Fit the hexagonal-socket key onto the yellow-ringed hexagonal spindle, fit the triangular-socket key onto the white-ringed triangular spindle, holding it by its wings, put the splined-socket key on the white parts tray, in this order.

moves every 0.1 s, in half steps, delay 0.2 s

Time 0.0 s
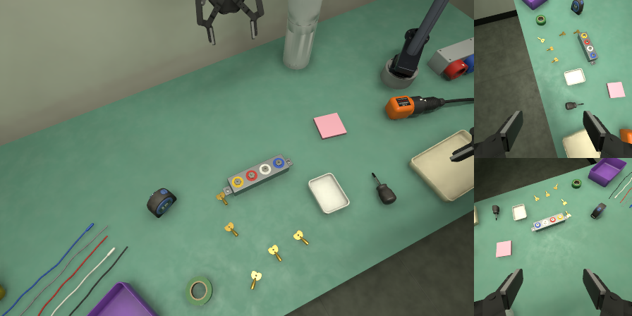C563 R495614386509587452401505490085e555508443 L590610294461592494485500599085e676510349

hold
R505506491503500500500
R514516478504500501500
R523526464509498502500
R527532454511500502500
R529534451511500502500
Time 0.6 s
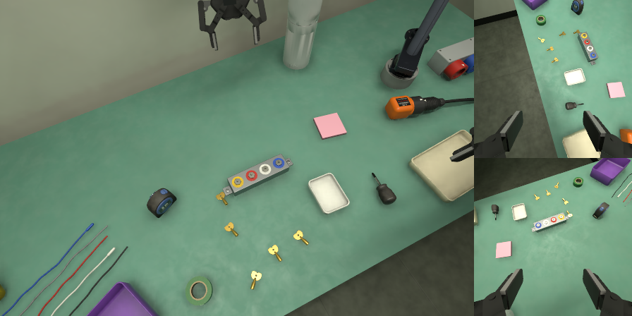C563 R497616383509588454401505490085e555508443 L590610294461592494485500599085e676510349

R528532456511500502500
R526528461510498504500
R523524464509498502500
R522522466507500501500
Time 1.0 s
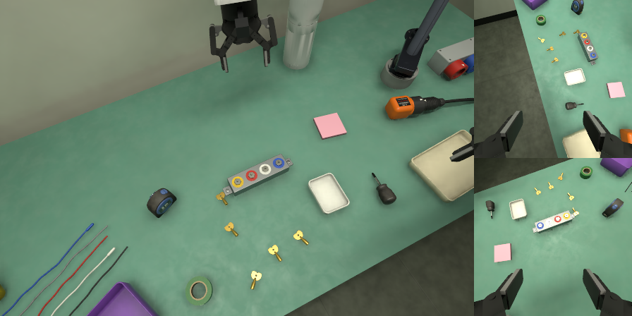C563 R502623373509592462401505490085e548508445 L590610294461592494485500599085e676510349

R519522466507500501500
R519522466509500502500
R520522467507500504500
R520522467506500502500
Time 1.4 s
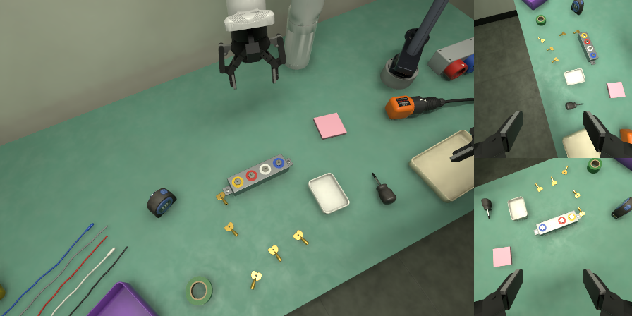C563 R507629365509594468401505489085e536508446 L590610294461592494485500599085e676510349

R519522469507498501500
R519524466509498502500
R523526462509500502500
R525530459509500502500
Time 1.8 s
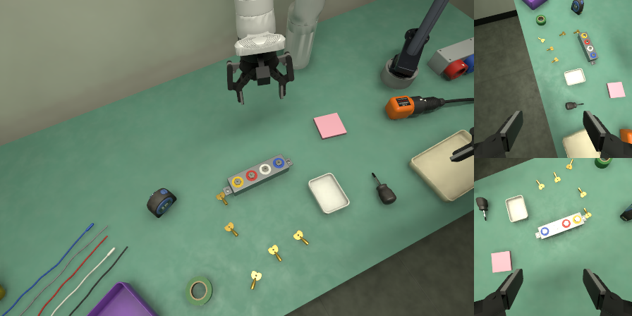C563 R511634358508596474401505489085e524509440 L590610294461592494485500599085e676510349

R529532454511498502500
R533538449513498503500
R536542441513500503500
R539546433516498503500
